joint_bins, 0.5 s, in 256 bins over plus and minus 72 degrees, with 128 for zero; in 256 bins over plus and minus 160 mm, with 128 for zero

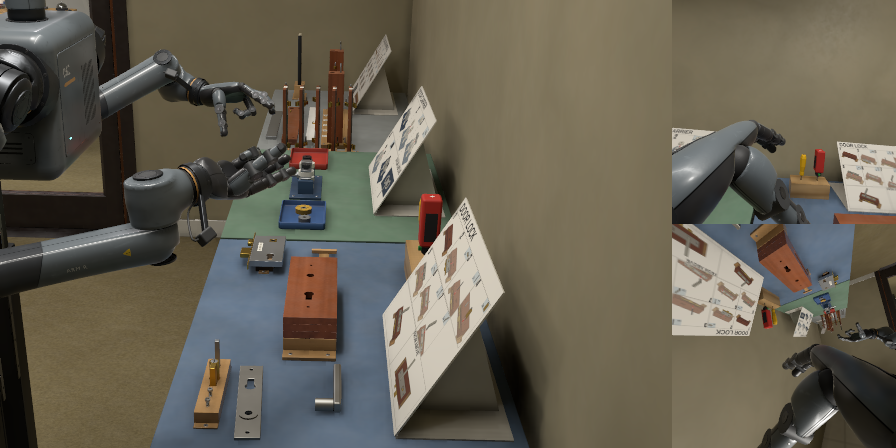R joints -21 47 -3 128 -50 23 -37, 495 -188 424, 86 23 46, 3 87 -50, 96, tips 17 -13 122, 29 106 123, 6 107 125, -13 40 67. L joints -35 20 48 132 101 -58 -5, 371 429 324, 52 -64 -57, -85 -30 -43, 96, tips 17 13 122, 29 -106 124, 6 -107 125, -13 -40 67. Torso joints 798. Base. Camera 586 -1481 826, 0 93 -37, 100 1 3

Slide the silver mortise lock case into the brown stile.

131 118 105 122 183 93 197 255 128 128 128 128 128 128 128 128 128 128 128 128 128 128 128 128 128 128 128 255 128 128 128 128 128 128 128 128 128 128 128 128 128 128 128 128
